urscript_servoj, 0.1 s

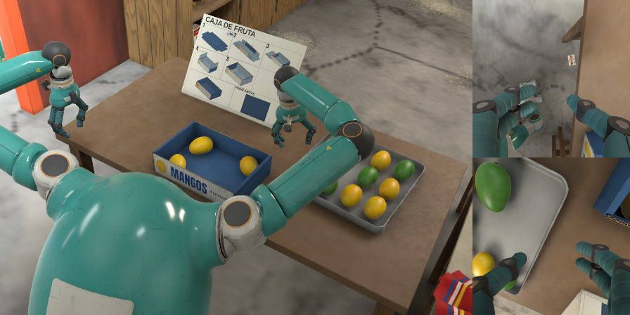R joints 141 74 -96 96 98 -90 -48, 578 -264 910, 15 -18 -97, -12 97 -20, 63, tips 0 -40 145, 12 40 147, -12 39 147. L joints 135 115 -74 127 -61 104 28, 353 358 954, -1 -1 -100, 95 -30 0, 39, tips 0 29 145, 12 -27 146, -12 -27 146. Torso joints 309. Base. Camera -627 -400 1839, 74 19 -64, 29 -96 5
servoj([2.4603, 1.2958, -1.6791, 1.6818, 1.7122, -1.5754, -0.8451]) # right
rq_move(128) # right
set_thumb([0.000, -0.040, 0.145]) # right
set_index([0.012, 0.040, 0.147]) # right
set_middle([-0.012, 0.039, 0.147]) # right
servoj([2.3493, 2.0070, -1.2917, 2.2114, -1.0668, 1.8206, 0.4894]) # left
rq_move(176) # left
set_thumb([0.000, 0.029, 0.145]) # left
set_index([0.012, -0.027, 0.146]) # left
set_middle([-0.012, -0.027, 0.146]) # left
set_torso([0.309])
set_base([0.000, 0.000, 0.0000])

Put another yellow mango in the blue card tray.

servoj([2.4153, 1.3572, -1.6743, 1.5357, 1.6931, -1.5240, -0.9353]) # right
rq_move(126) # right
set_thumb([0.000, -0.041, 0.146]) # right
servoj([2.3498, 2.0062, -1.2909, 2.2101, -1.0664, 1.8227, 0.4893]) # left
rq_move(175) # left
set_thumb([0.000, 0.028, 0.145]) # left
set_index([0.012, -0.027, 0.147]) # left
set_middle([-0.012, -0.027, 0.147]) # left
set_base([0.000, 0.000, -0.0001])
